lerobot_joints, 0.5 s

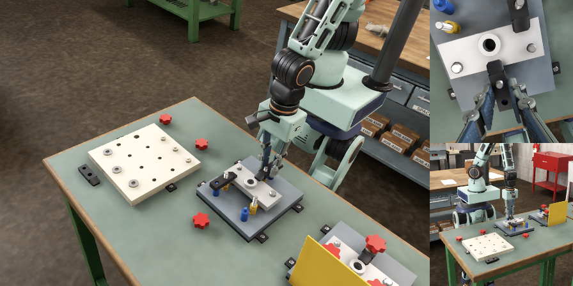R joints -46 23 -32 136 27 27 -8, 344 95 941, 0 0 -100, -1 -100 0, 23. Torso joints 424. Base. Camera 907 434 1543, -55 -53 -65, -73 68 7
{"j1.pos": -46.1, "j2.pos": 22.8, "j3.pos": -32.1, "j4.pos": 136.0, "j5.pos": 26.7, "j6.pos": 27.2, "j7.pos": -7.8, "grip.pos": 17, "t1.pos": 423.9, "forward.pos": 0.0, "left.pos": 0.0, "turn_left.pos": 0.0}

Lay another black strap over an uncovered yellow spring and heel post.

{"j1.pos": -45.3, "j2.pos": 23.4, "j3.pos": -31.3, "j4.pos": 136.1, "j5.pos": 27.6, "j6.pos": 26.4, "j7.pos": -8.7, "grip.pos": 0, "t1.pos": 423.9, "forward.pos": -0.1, "left.pos": 0.0, "turn_left.pos": 0.0}
